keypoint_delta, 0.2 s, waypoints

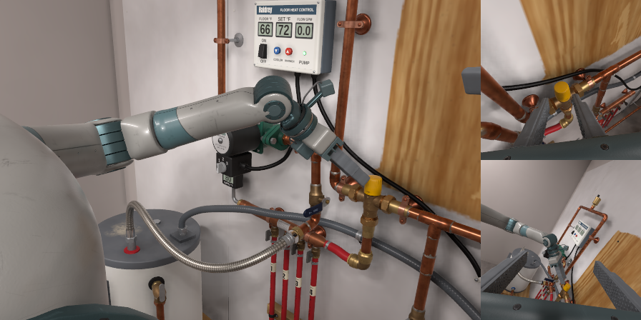R 278 29 433, -43 13 89, 81 -37 45, 128. L 246 315 858, 71 66 25, 30 3 -95, 45. Camera 1484, 0 32 95, 100 -1 0

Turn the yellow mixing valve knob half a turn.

R500500500 L518516520514478473530483477
